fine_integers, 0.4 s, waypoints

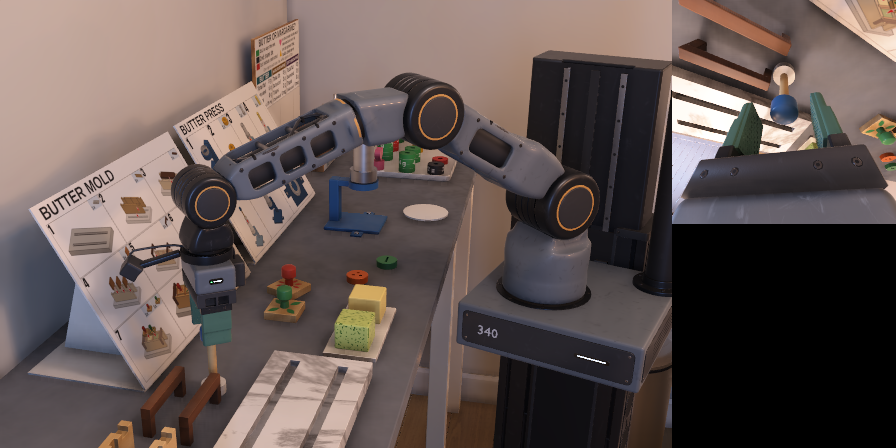R 567 -306 988, 0 0 -100, -60 -80 0, 56. Base. Camera 1361 388 1538, -79 -49 -36, -53 85 0
56652,-30632,98838,29766,-9933,-13,5624,0,0,0

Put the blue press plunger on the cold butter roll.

56652,-30632,97638,29851,-9674,2,1724,21,0,8
